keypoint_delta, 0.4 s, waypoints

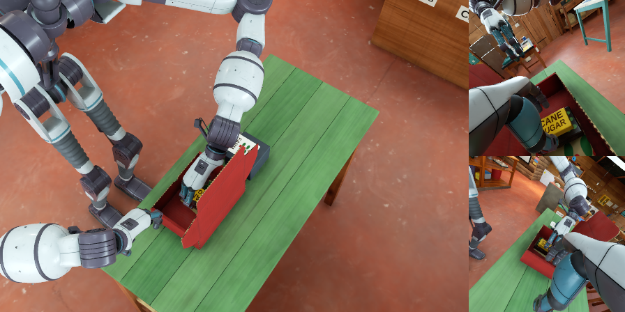R -265 1371 507, 3 100 1, 58 -3 81, 86, tips 21 5 153, 30 111 154, 6 111 154. L -112 1482 707, -1 100 -3, 57 3 82, 63, tips 21 -16 153, 30 -100 155, 6 -100 154. Base. Camera 1565, 0 87 49, 100 0 0

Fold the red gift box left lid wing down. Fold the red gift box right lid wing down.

R500500500502500504497501497t500500500i500501500m500501500 L499444499503501505497501498t500500500i500499500m500499500 B500500500
